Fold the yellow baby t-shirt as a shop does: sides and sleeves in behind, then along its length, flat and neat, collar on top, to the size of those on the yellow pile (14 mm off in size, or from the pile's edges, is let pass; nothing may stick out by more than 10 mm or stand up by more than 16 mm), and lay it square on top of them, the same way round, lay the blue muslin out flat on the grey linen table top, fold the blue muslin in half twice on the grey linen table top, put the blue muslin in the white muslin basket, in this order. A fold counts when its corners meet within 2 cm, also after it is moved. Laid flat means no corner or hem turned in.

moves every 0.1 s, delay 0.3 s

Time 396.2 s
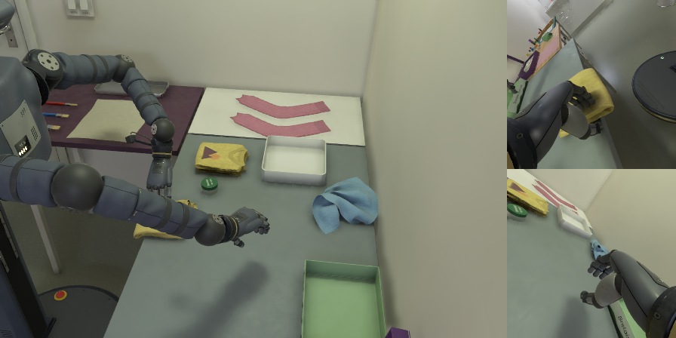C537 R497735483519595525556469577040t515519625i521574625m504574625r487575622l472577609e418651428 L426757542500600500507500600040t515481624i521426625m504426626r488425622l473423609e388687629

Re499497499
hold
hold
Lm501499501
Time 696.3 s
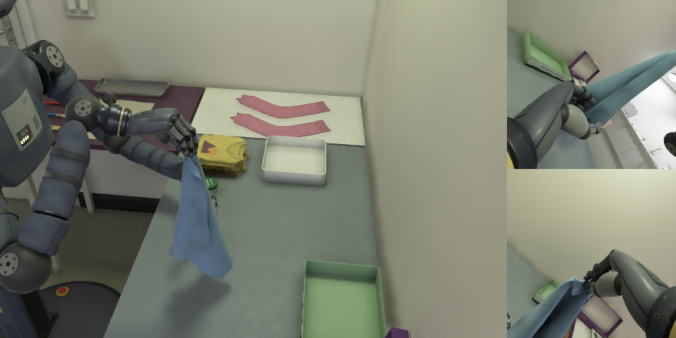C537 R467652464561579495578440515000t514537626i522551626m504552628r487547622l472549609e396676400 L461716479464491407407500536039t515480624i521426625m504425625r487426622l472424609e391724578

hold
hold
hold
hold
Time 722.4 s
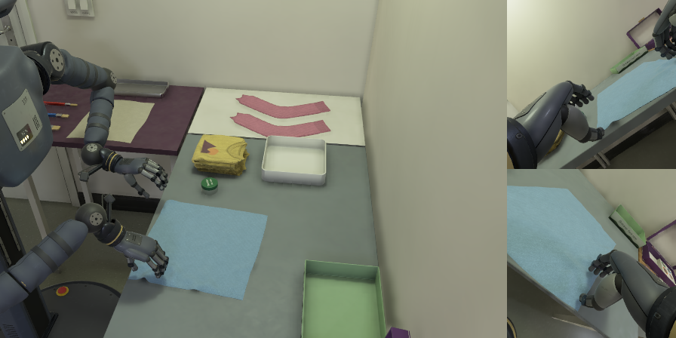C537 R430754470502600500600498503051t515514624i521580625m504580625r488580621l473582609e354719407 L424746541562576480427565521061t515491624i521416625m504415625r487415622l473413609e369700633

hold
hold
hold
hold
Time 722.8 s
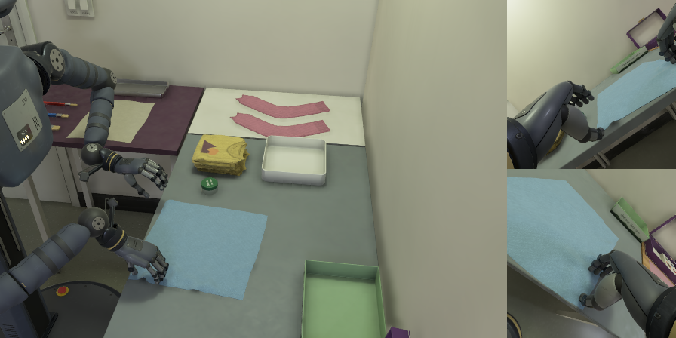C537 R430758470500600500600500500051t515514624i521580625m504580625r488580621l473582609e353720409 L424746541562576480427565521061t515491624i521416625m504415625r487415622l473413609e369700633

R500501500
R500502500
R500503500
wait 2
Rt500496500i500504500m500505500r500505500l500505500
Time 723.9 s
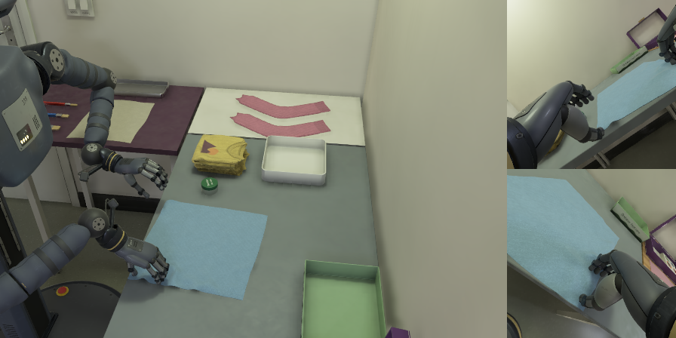C537 R430759470500600500600500500056t515512624i521583625m504583625r487584621l472586609e352720409 L424746541562576480427565521061t515491624i521416625m504415625r487415622l473413609e369700633

hold
Rm500502501
Rt501498501
hold
Rt501499501
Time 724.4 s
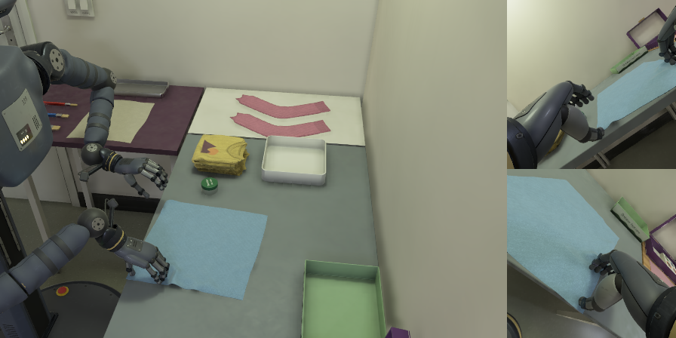C537 R430759470500600500600500500063t514507624i521584625m504586625r487586621l472587610e352720409 L424746541562576480427565521061t515491624i521416625m504415625r487415622l473413609e369700633

Rt501501500i500498500m500501500r500496500l500497500
R500498500499500499500t501509499i500495500m500498500r500494500l500494500
R500494500499500497500t501517499i500491500m500495500
R499489500500500494500t501519497i500490499m500493499r500496500l500496500
R498486500500499492500t500493500i500505500m500501500r500505500l501504500
R496487500501499490500l501504500
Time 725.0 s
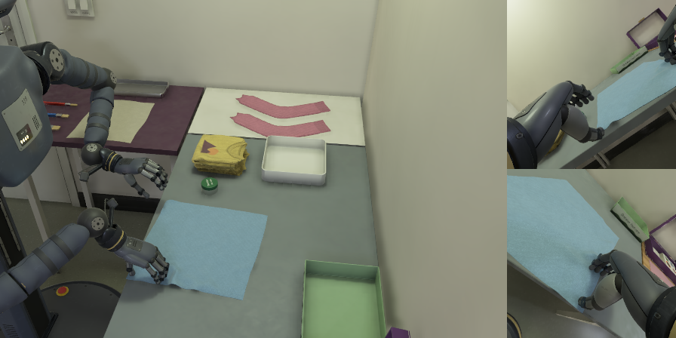C537 R430758470501600500600499500060t515509625i521582625m504586625r488582621l472584610e352720409 L424746541562576480427565521061t515491624i521416625m504415625r487415622l473413609e369700633

R493489501501499488500l500504500
R492490502501499487500l500503500
R490492503502499487500
R489494502502499487500
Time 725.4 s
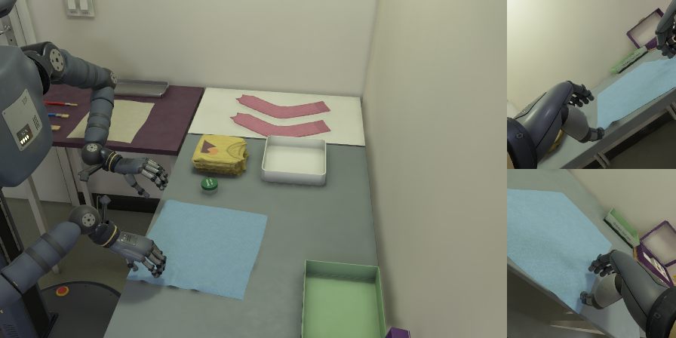C537 R429753470512599500599488501054t515514624i521582625m504584625r487584622l473585610e348719407 L424746541562576480427565521061t515491624i521416625m504415625r487415622l473413609e369700633

R489495503501498487500
R490496503501498487500
R490496502501498487500
R490497502500498487500e478496498
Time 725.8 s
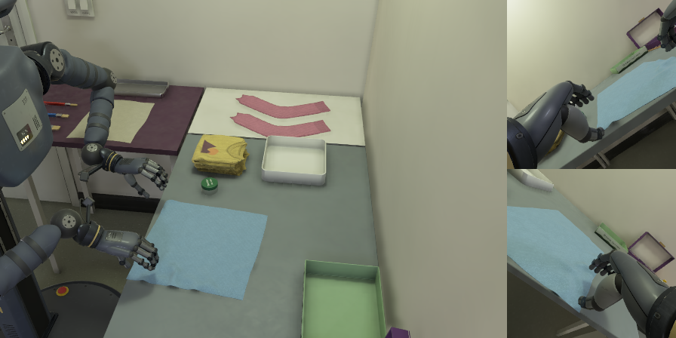C537 R426749471532595503595468501061t515509624i521584625m504585625r487585621l473588610e338718405 L424746541562576480427565521061t515491624i521416625m504415625r487415622l473413609e369700633

R489498502500498487500e479496500
R490499502500499488500e479497502
R491500502500499490500
R493500502500499492500
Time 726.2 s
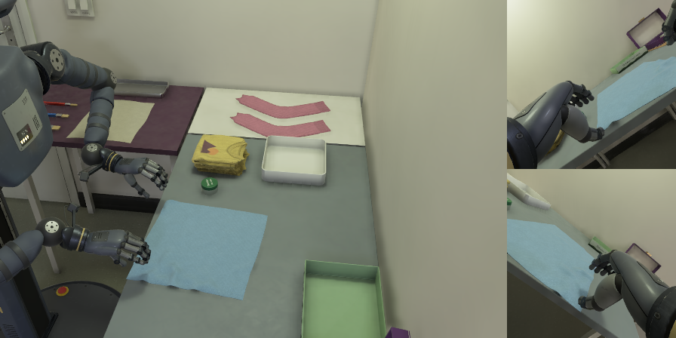C537 R422747472550587505586450504061t515509624i521584625m504585625r487585621l473588610e328717404 L424746541562576480427565521061t515491624i521416625m504415625r487415622l473413609e369700633

R495500501500499495500
hold
hold
hold
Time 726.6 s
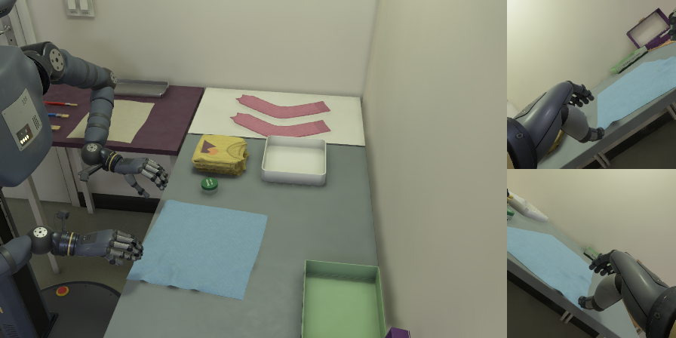C537 R418746473563578506577437506061t515509624i521584625m504585625r487585621l473588610e320716405 L424746541562576480427565521061t515491624i521416625m504415625r487415622l473413609e369700633

hold
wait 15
R500501500e499496502 L500501500e500496499
Re498492503 Le500493498
Re498489503 L500500500e500491497
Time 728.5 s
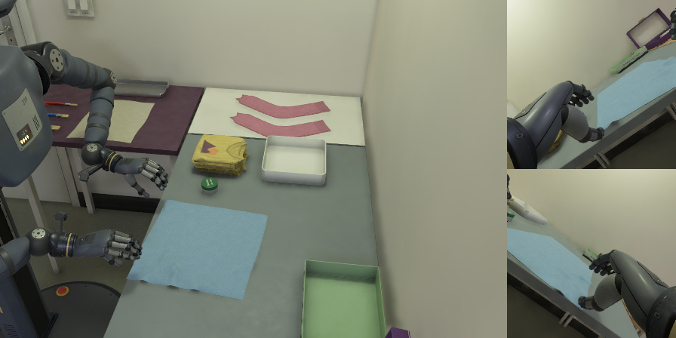C537 R418746473564577507576436506061t515509624i521584625m504585625r487585621l473588610e319715405 L424746541562576480427565521061t515491624i521416625m504415625r487415622l473413609e369700633

R500500500e499490503 Le499492497
R500499500e499492502 L500499500
hold
R500500500 L500500500
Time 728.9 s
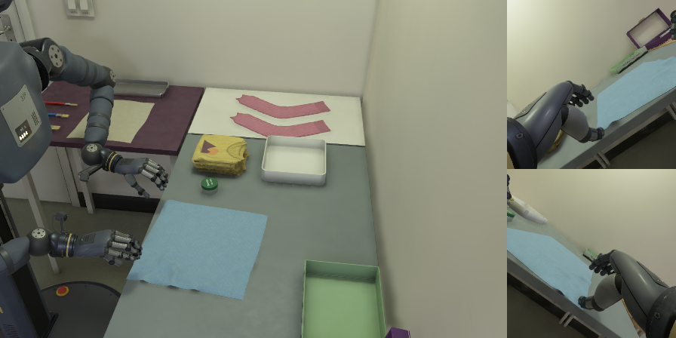C537 R418747473564577507576436506061t515509624i521584625m504585625r487585621l473588610e318712406 L424746541562576480427565521061t515491624i521416625m504415625r487415622l473413609e369698632

hold
hold
hold
R498500500 L498500500 B501500500
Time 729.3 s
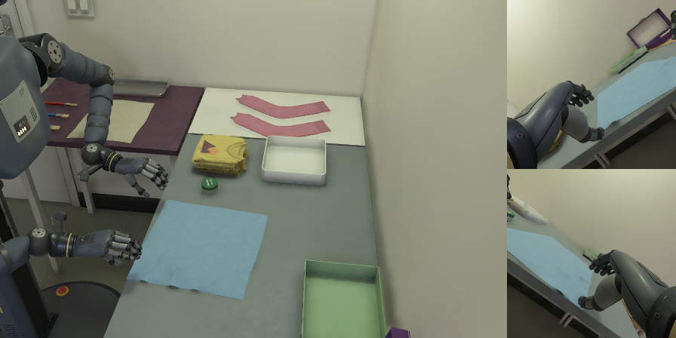C537 R418746473564577507576436506061t515509624i521584625m504585625r487585621l473588610e318710407 L424746541562576480427565521061t515491624i521416625m504415625r487415622l473413609e369696631

R496500501 L496500500 B503500500
R495500501 L494500500 B505500500
R493500501 L493500501 B508500500
R491500501 L491500501 B510500499
R489500501 L490500501 B511500499
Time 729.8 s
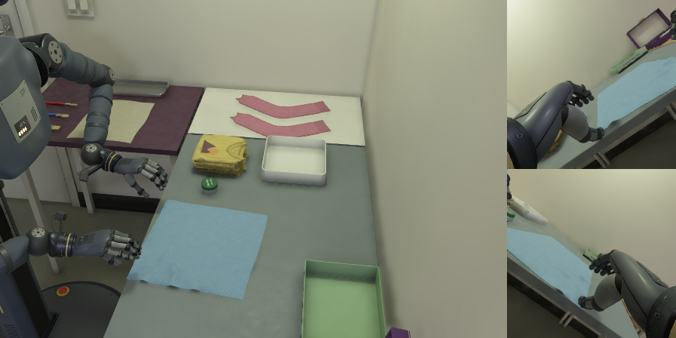C537 R417746474564577507576436506061t515509624i521584625m504585625r487585621l473588610e318710407 L423746541562576480428565521061t515491624i521416625m504415625r487415622l473413609e369696631

R488500501 L488500501 B512500499
R486500502 L486500502 B514500500
R486500502 L485500503 B515500500
R486500502 L485500503 B515500499
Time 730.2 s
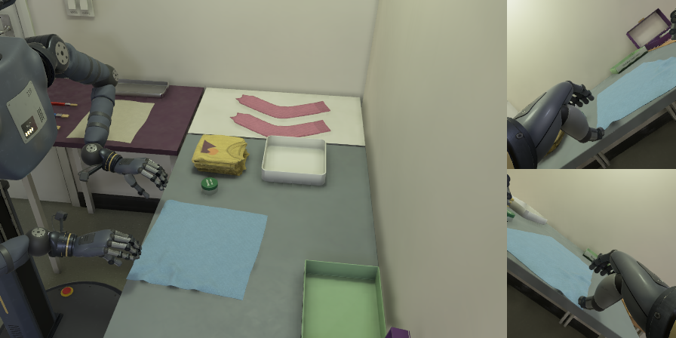C537 R417746473564577507577436506061t515509624i521584625m504585625r487585621l473588610e319709406 L424746541562576480427565521061t515491624i521416625m504415625r487415622l473413609e372696631

R486500502 L486500501 B515500499
R485500502 L485500501 B515500499
R485500502 L485500502 B515500499
R487500502 L487500502 B514500499
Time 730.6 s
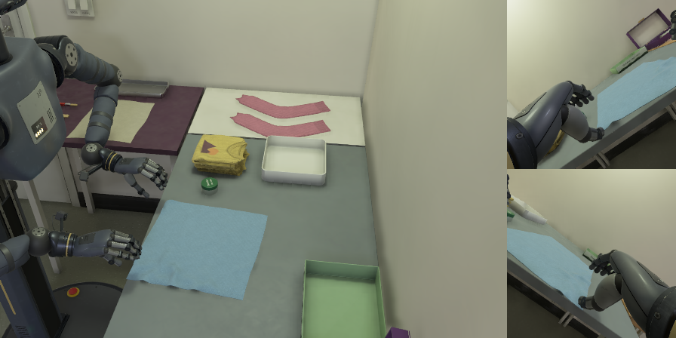C537 R418746473564577506577436506061t515509624i521584625m504585625r487585621l473588610e321707405 L424746541562576480427565522061t515491624i521416625m504415625r487415622l473413609e375696632

R489500502500499500500 L489500502 B512500500
R490500501e499495496 L489500502 B510500500
R491500501 L490500501 B509500500
R493500501 L493500500 B507500500
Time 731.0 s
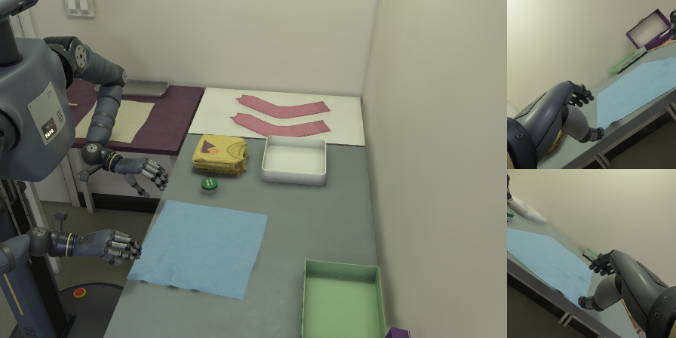C537 R418746474564577506577436506061t515509624i521584625m504585625r487585621l473588610e324705404 L424746541562576480428565522061t515491624i521416625m504415625r487415622l473413609e379696631

R496500500 L496500500 B504500500
R498500500 L498500501 B502500500
hold
hold
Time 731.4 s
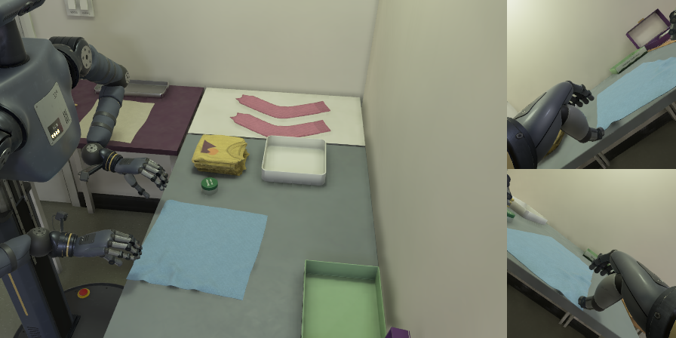C537 R418746473564577507576436506061t515509624i521584625m504585625r487585621l473588610e327703402 L424746541562576480428565522061t515491624i521416625m504415625r487415622l473413609e381696631

hold
Ri500501500 Li500499500r500499500
R499501500500500501500t500493500i500508500m500508500r500508500l500506498 L501501500500500501500t500507500i500492500m500492500r500492500l500493498
R498502499500501502500 L502502499501500502500
R497503498500501504500m500506500 L504503498501500504500
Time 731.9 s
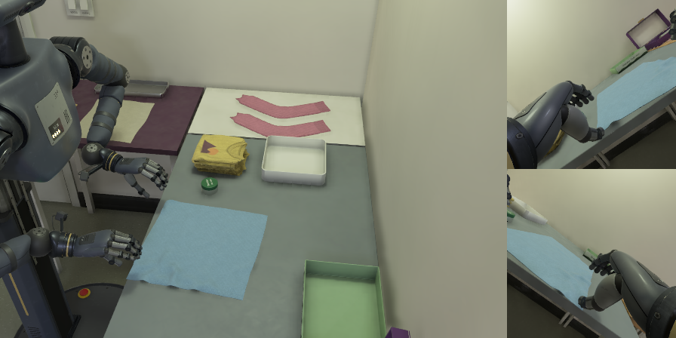C537 R418746473564577507576436506061t515509624i521584625m504585625r487585621l473588610e327703402 L424746541562576480428565522061t515491624i521416625m504415625r487415622l473413609e382696631

R497505498500502505500 L505505498501501505500
R497507498500502506500 L506507498502501506500
R497508499500503507500 L506508498503501507500
R497509499499503507500 L506509498503501507500
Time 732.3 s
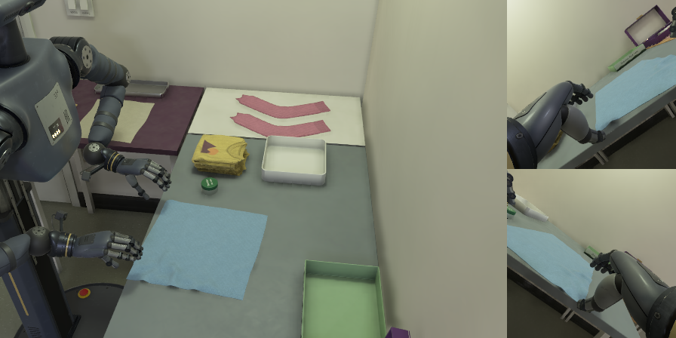C537 R417748473560579506579439505075t515502624i521592625m504592625r487593621l473593608e327703402 L425747540559579480425562523075t515498624i521408625m504408625r487408622l473406607e382696631

R498510499499503507500 L505510499502501507500
R499510499500502508500 L505511500502500507500
R500511500500502508500 L505512500502500508500
R501512501500503507500 L504512499503501507500
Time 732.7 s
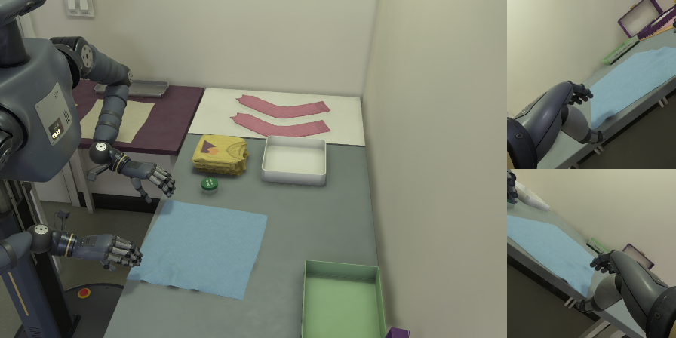C537 R415752472552585503585448502076t515502624i521592625m504592625r487593621l473593608e326704404 L427751540550585483419553526075t515498624i521408625m504407625r487408622l473406607e384696631

R502512501499503507500 L504512500503502506500
R503512501499503506500 L503512501503501506500
R503511502499503505500 L502512502503501506500
R503509502499502504500 L502509502502501504500
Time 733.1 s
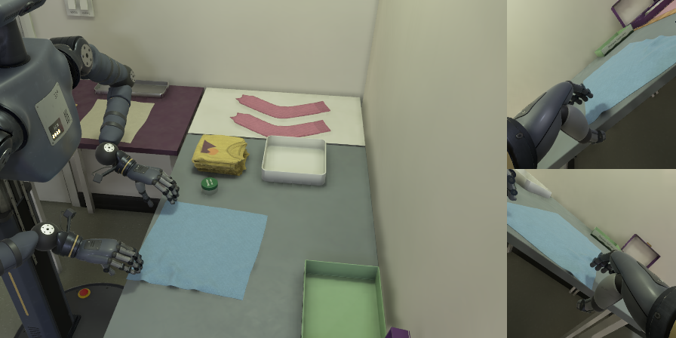C537 R415757472542591501591458498076t515502624i521592625m504592625r487593621l473594608e326706407 L429757539540590485414543529075t515498624i521408625m504407625r487408622l473406607e386696630

R502506502500501503500 L501506501501501502500
L500503500
hold
hold
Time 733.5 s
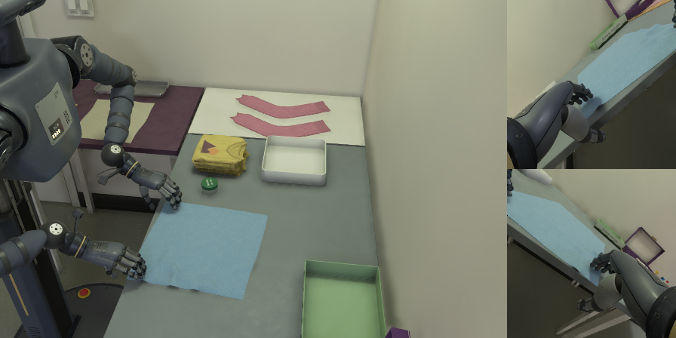C537 R416762473535594498593465496076t515502624i521592625m504592625r487593621l473594608e328710411 L430762540533594488412535531075t515498624i521408625m504407625r487408622l473406607e388696630

R500500500 L500500500
R500501500
R501502500
L500501500
R500501500
hold
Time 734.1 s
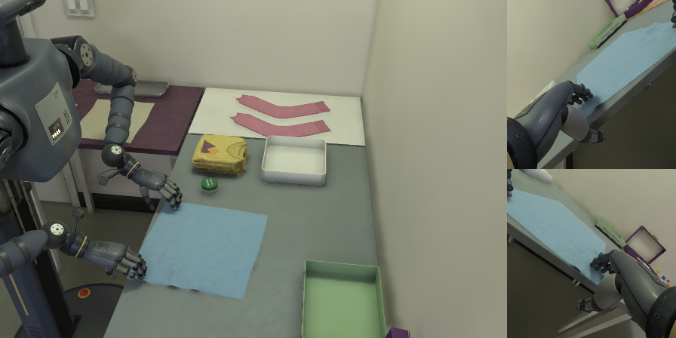C537 R416762473535594498594465496076t515502624i521592625m504592625r487593621l473594608e328710411 L430762540533594488412535532075t515498624i521408625m504407625r487408622l473406607e388696630

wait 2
R500501500 L499500500
R499501500 L497500500500499500500
R498502500500499501500m500499500 L495501500
R497502499500498501500 L494502500500499501500
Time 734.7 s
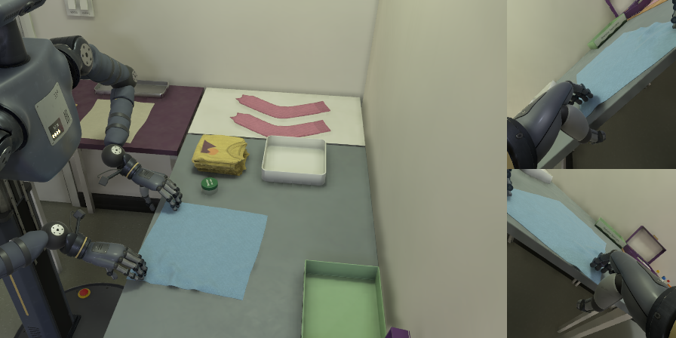C537 R416763473535594498594465495076t515502624i521592625m504593625r487593621l473594608e328710411 L430762540533594488412535532075t515498624i521408625m504407625r487408622l473406607e388696630

R496502499 L493502500
R495503500500499500500 L492501500500498500500
R494503500500498500500m500496500 L492502500m500502500
R494503499500498501500 L492503500500498500500
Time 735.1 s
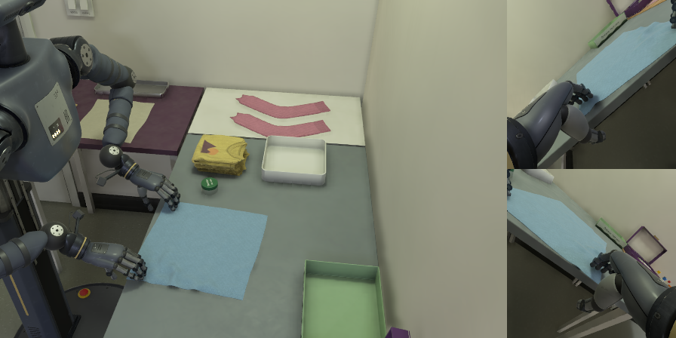C537 R416763473535594499594465497077t515502624i521593625m504594625r487593621l473594608e328710410 L428763540533594488411535531076t515498624i521408625m504407625r487408622l473406607e387697629

R495504499m501495500 L492503500
R495504500500498501500 L491504500501499501500m499504500
R494504500i501498501m501493501 L491504501501498501500
R494504499500498502500m500493501 L491504501500498501500i500502500m500506500
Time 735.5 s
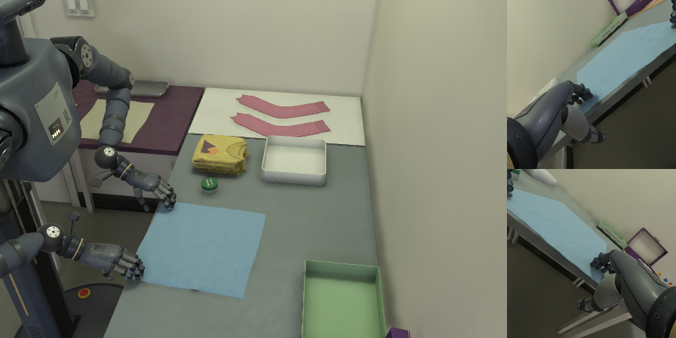C537 R414763473535593500593465499078t515502624i521593625m504595625r487593621l473594608e327708409 L425763540534594489411535528077t515498624i521407625m504405625r487408622l473406607e385698629

R494504499i500497501m500492501 L491504501i500503501
R494505500500498502500 L491505501500499502500m500507501
R494505500i500496500m500491500 L491505501501498502500i499504501m500508501
R494505499500499502500m500490500 L492505501i499505500m500509501
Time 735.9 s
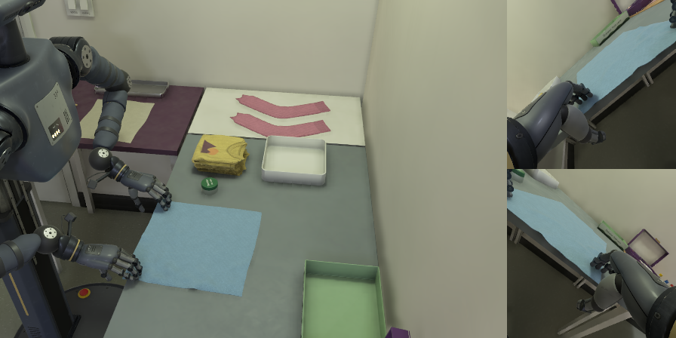C537 R412763473536593500593464501078t515501624i521594625m505596625r487593621l473594608e326707408 L421763540534593490410536526079t515499624i521406625m503404625r487408622l473406607e383699628

R495505499i500496500 L493505501i500506500
Rm500490501 L495505501m501511500
Ri500496501m500490501 L497505501500499502500i500505501
R498506500 Lm501511501
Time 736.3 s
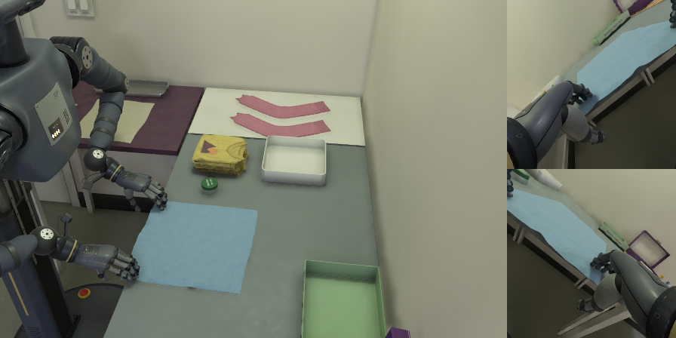C537 R410763473536593501593464503077t515501624i521593625m504595625r487593621l473594608e326706407 L418764540535593491410536524079t515499624i520405625m503404625r487408622l473406607e381700628

Ri500497500m500489500
R498506500500499503500 Li500504500m500511500
Lm500511500
hold
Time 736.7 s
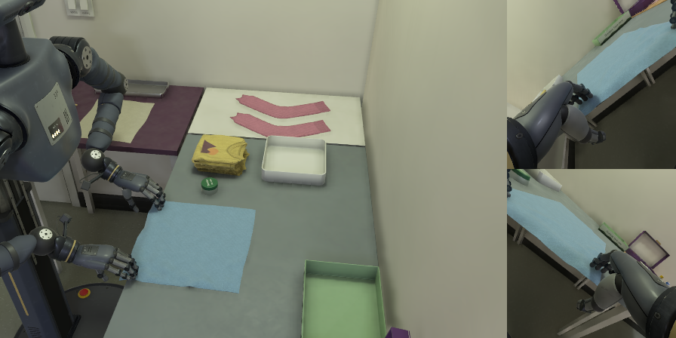C537 R410763473537593501593463503076t515501624i521592626m504594625r487593621l473594608e325705407 L417763540536593491410537523077t515499624i521408626m504406625r487408622l473406607e380701627

hold
R497504500m501489501 L497504502
R496503500i499499501 L496502502501500504500m501511500
R496503500 L496502502i501501500
R496503500m500490500 L497503502
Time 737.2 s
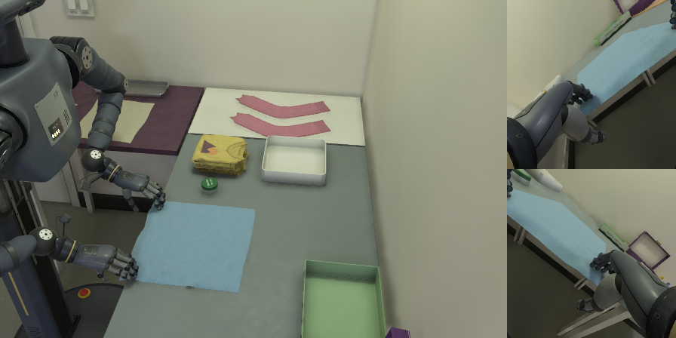C537 R410763473537593501593463504076t515501624i521591625m504593625r487593621l473594608e326705406 L417763540536593491410537523076t515499624i521409625m504407625r487408622l473406607e380701627

R496503500500500502500 L497503501501500501500i500498500
R497503500500500500500i500501500 L498503501500500499500m500507500
R498503500501500497500i501501499m500493500 L499503501499501497500i500498500
R498503500501499495500 L499502501498501496500m499504500
